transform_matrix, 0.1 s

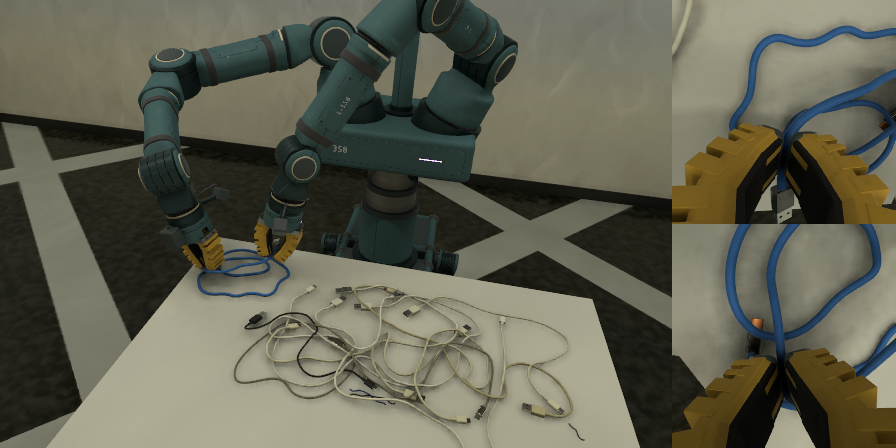R 554 -292 37, -4 30 -95, 30 91 27, 2. L 518 -172 59, 12 -22 -97, 2 -97 23, 4. Camera 1243 102 611, -83 -18 -53, -23 97 3
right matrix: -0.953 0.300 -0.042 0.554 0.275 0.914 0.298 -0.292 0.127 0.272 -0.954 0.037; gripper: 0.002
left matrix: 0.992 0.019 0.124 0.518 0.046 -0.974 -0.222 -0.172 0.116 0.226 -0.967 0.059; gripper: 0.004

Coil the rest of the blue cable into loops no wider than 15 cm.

right matrix: -0.940 0.338 -0.053 0.555 0.307 0.900 0.309 -0.293 0.152 0.274 -0.950 0.038; gripper: 0.001
left matrix: 0.986 0.107 0.131 0.500 0.134 -0.965 -0.225 -0.180 0.102 0.239 -0.966 0.059; gripper: 0.007
